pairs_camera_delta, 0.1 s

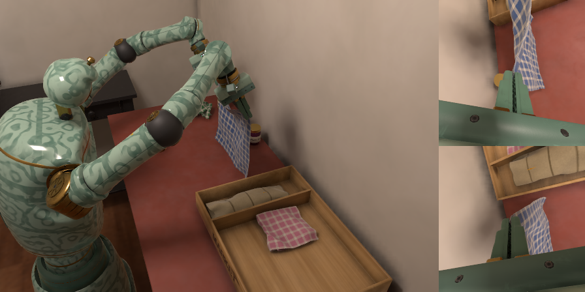R 88 -99 1133, 44 76 48, -86 52 -2, 2. L -4 -237 1319, 47 87 16, -86 41 29, 2. Base. Camera 906, -1 -80 -60

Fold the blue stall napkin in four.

R: position x=+0 y=+0 z=+0 rotation rx=+0.1 ry=+0.0 rz=-0.1 grip=+1 | L: position x=+0 y=+0 z=+0 grip=+1 | base forward=+0 left=+0 turn_left=+0.0
